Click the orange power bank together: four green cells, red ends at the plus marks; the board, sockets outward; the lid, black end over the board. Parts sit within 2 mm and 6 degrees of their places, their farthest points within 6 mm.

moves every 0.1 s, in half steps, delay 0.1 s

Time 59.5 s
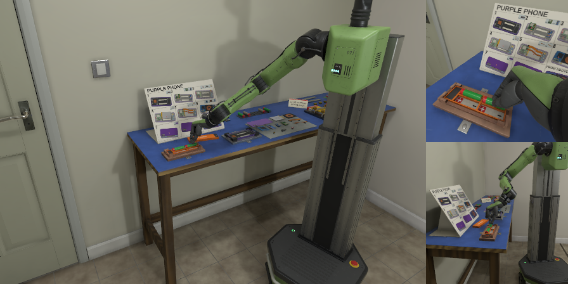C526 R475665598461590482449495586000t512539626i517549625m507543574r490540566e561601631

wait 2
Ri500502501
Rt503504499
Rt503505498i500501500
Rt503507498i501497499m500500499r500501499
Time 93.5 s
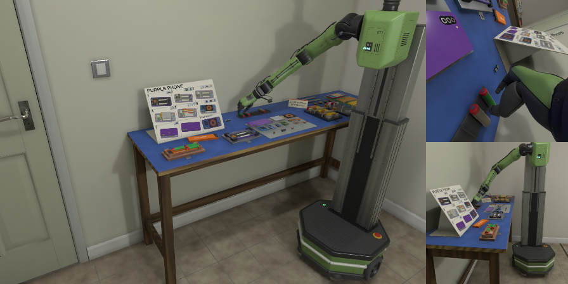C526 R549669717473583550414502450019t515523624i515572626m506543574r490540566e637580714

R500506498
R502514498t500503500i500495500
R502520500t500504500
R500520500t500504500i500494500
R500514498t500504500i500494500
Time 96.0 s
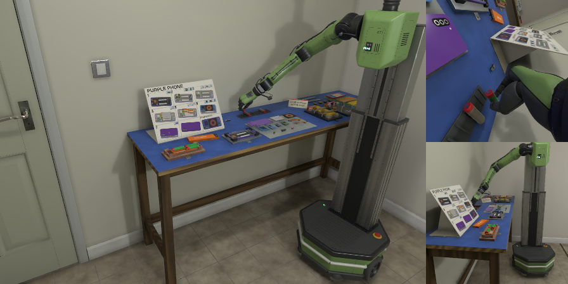C526 R549662718476583551412503453006t515531624i516559626m506545564r490542557e635572718

R501472504500526502500t501509498i501492498m500500501
R503484508499532504500t501510497i501491497m500500499
R504492513501536506500t500511497i501489497r500501499
R504494513501538506500t501512497i502488496
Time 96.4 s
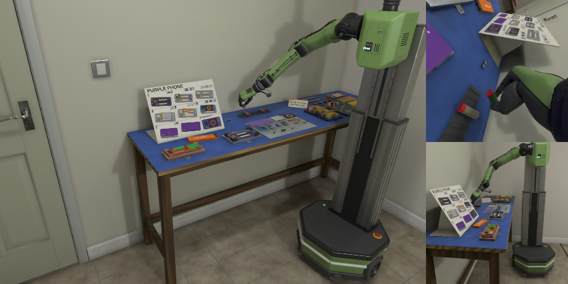C526 R550658719483582554405501469006t515532624i516559626m506545564r490542557e634569719

R507496511501538506500t501512496i502488496
R509494511501538506500m500500499
R513494510501538506500t500509497i501492497
R515494510501538506500t500506499i501495499m500500501
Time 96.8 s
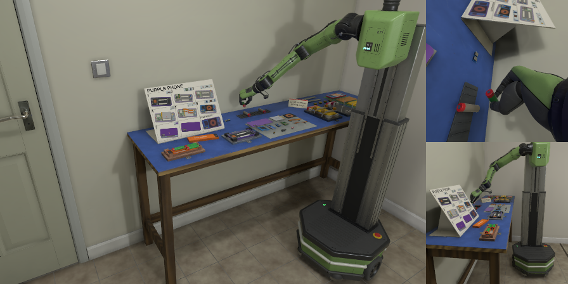C526 R552657722495581558400497496005t515531624i516559626m506545563r490543556e634573717

R517496510501538506500m500500502r500499501
R519496511501538504500m500499503r500499502
R521494509503538505500
R523494507503538505500
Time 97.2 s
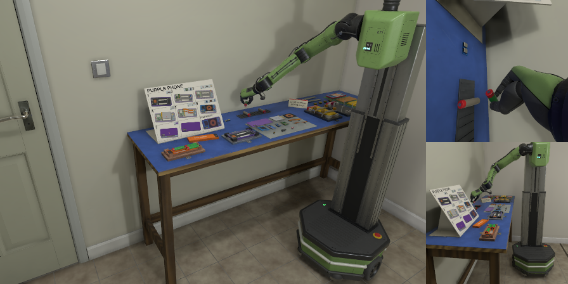C526 R557657724509581558404492526006t515532625i516560626m506544566r490542558e634579714

R525494506503538505500
R528494504503538505500
R530496504503538505500
R532494502503538505500
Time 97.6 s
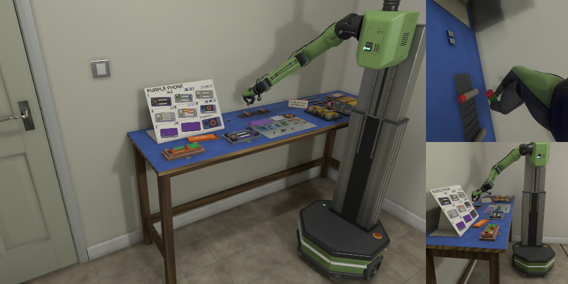C526 R563656726522580556415488551006t515531625i516560626m506544566r490542558e634583710

R533494498503538505500
R535494497506538503500
R537494497506538503500
R539494495506538503500
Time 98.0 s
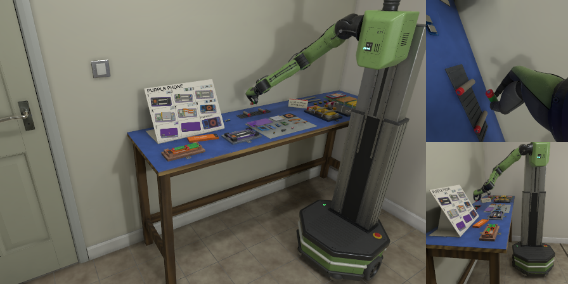C526 R570655725534579551432484571006t515531625i516560626m506544566r490542558e633587707

R539494493508538503500
R540496489508538501500
R536494489508532501500
R530496490506526501500
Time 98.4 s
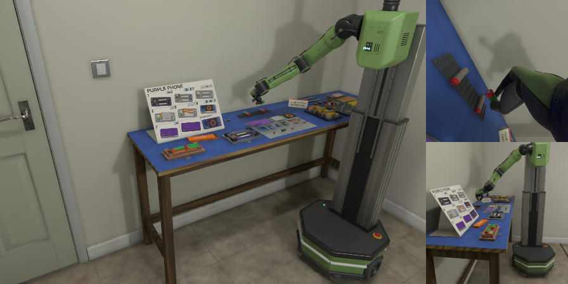C526 R577654723544577545450479584006t515531625i516560626m506544566r490542558e632590703

R519496495504516501500
R508498497
hold
hold
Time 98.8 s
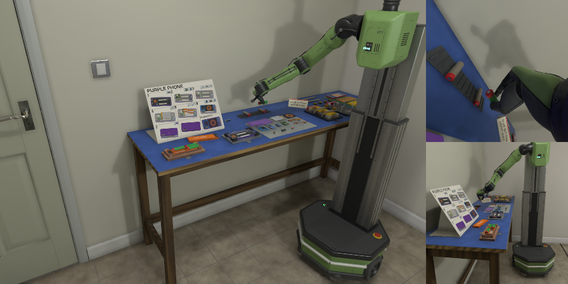C526 R581654722548577543459476588006t515531625i516560626m506544566r490542558e632591701

B500500501
B500500506
B500500513
B500500515
B501500509
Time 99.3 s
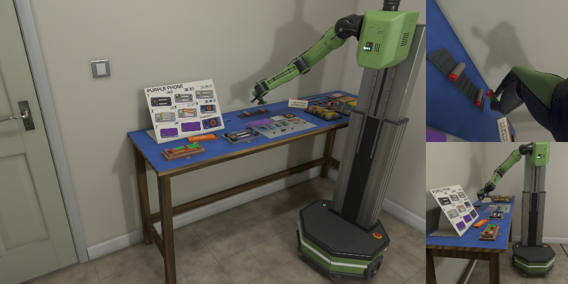C526 R579654719547577544457477587006t515531625i516560626m506544566r490542558e630591699

B506500504
B513500503
B522500505
B530500508
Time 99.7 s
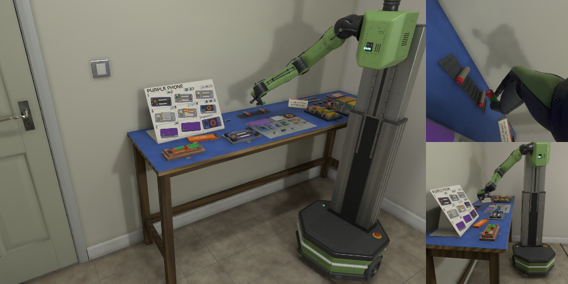C526 R575654715546577545455477586006t515531625i516560626m506544566r490542558e625591696

B538500510
B545500513
B551501514
B557501516
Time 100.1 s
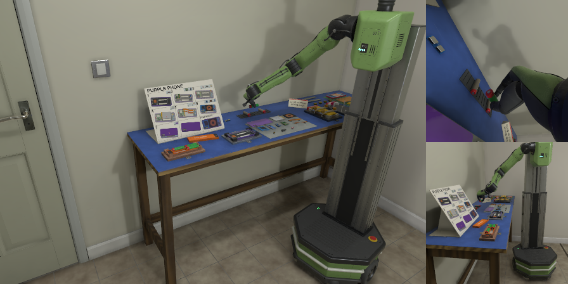C526 R560654701545577546453477585006t515531625i516560626m506544566r490542558e609591682

B562501517
B567501517
B570501519
B573501520
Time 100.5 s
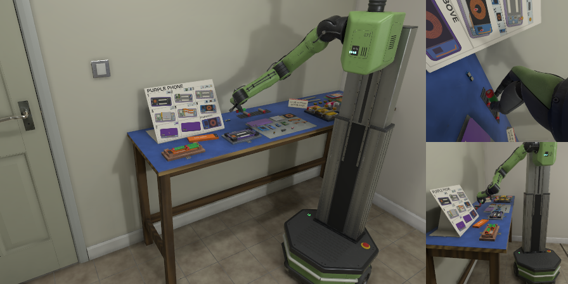C526 R536654677542577548448477582006t515531625i516560626m506544566r490542558e586591659

B575502521
B576502522
R499498498 B575502520
B574501519
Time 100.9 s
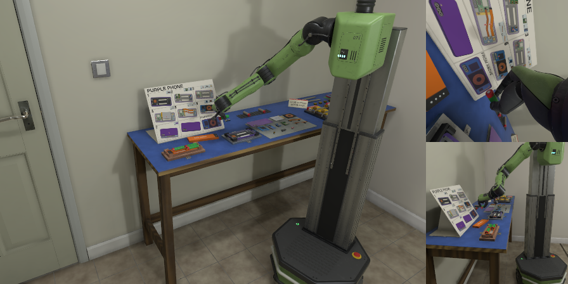C526 R509654646539576551443477579006t515531625i516560626m506544566r490542558e560591632

B573501519
B570501519
R502500501 B566501519
B561501517
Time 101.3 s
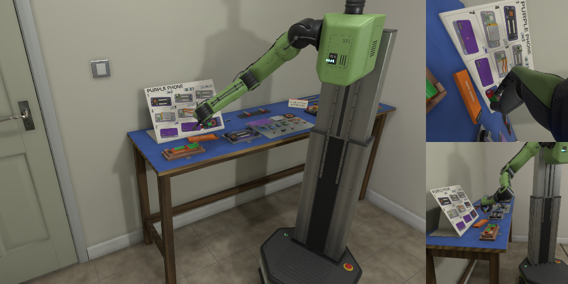C526 R488654620537576553440477576006t515531625i516560626m506544566r490542558e543591612

B556501515
B550501513
Rt501506498m500500501r500499501 B543501511
B536501509
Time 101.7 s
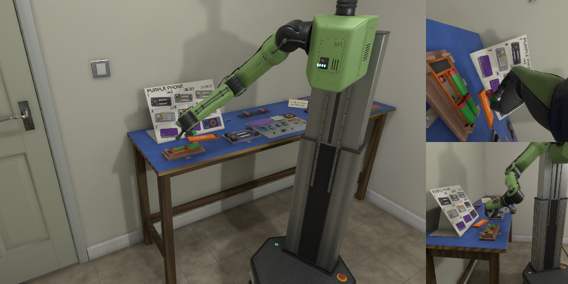C526 R470654595535576555436476573006t515531625i516560626m506544566r490542558e526591590

B529500507
B521500505
B512500503
hold
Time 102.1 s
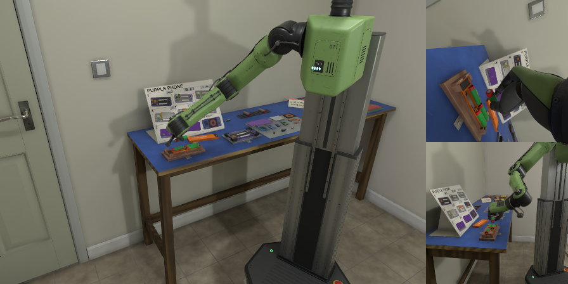C526 R461654581533576555435476572005t516532624i516560626m506544567r490541559e516591577

hold
hold
hold
hold
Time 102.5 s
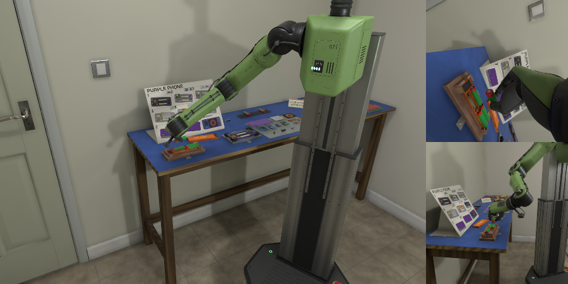C526 R461654581533577555434477572005t516532624i516560626m506544567r490541559e516591576

hold
hold
hold
R497510505499506502500
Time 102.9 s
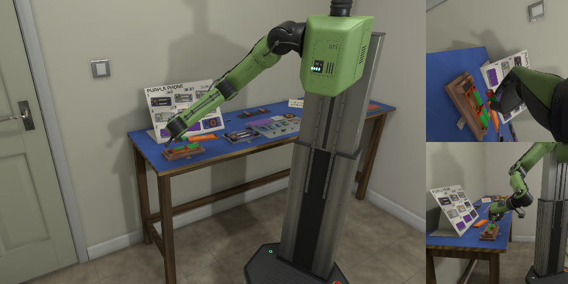C526 R461654581533576555434476572005t516532624i516560626m506544567r490541559e516591576

R494522508497512501500
R493534510496518500500
R493540510496518500500
R496538509496516500500i501493498
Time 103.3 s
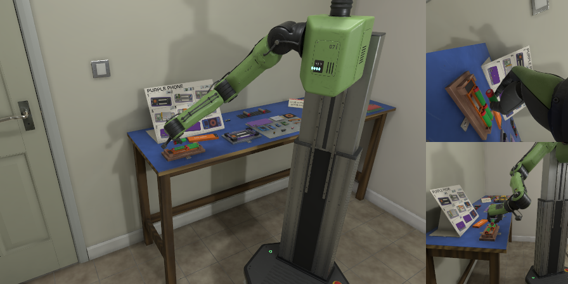C526 R460659582538578550442478578005t516532624i516560626m506544567r490541559e515594570

R499534506496512500500t501508498i501492497m500500499
R500526504496506500500t501509498i501491497r500501499
R499520502496502500500t500506498i500494498
R500510500
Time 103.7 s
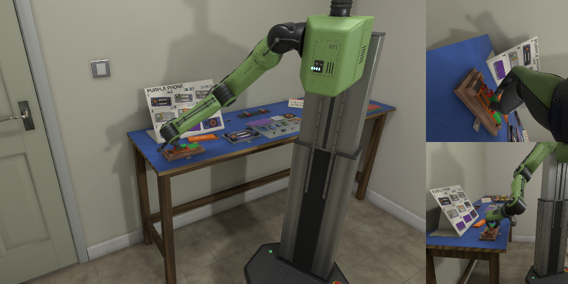C526 R460665584542579545447481583005t516531624i516559626m506544566r490542559e513595566

R501504498
R501500498500500500500m500500501r500499501
hold
hold
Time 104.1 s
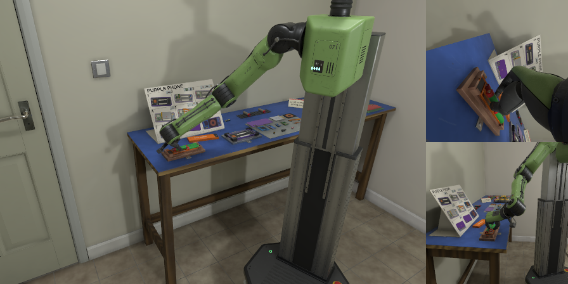C526 R460667583542580544447482583006t516531624i516559626m506544566r490542559e513595565

R499500502
R501502503
R499504502
R500506500498500499500
R500506500
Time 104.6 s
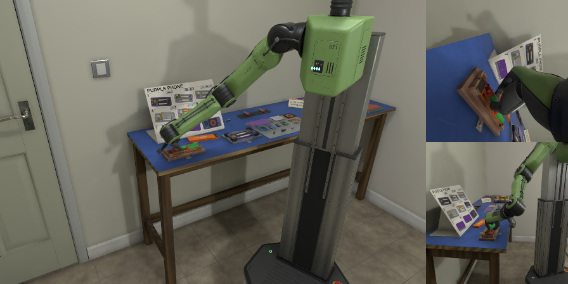C526 R460667584542580544447482583006t516531624i516559626m507544567r490541559e513595565

Rt500505499i501496499
Rt500502500i500499500
Rt500499500i500501500
Rt500498500i500502500
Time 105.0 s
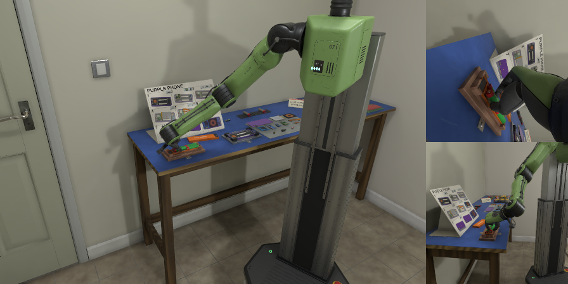C526 R460668584542580543447483583006t516531624i516560626m506544567r490541559e513596565

Rt500496500i499503500
Rt500497500i499504500
Rt499500500i499505500m500500502r500499502
R500500500t500502500
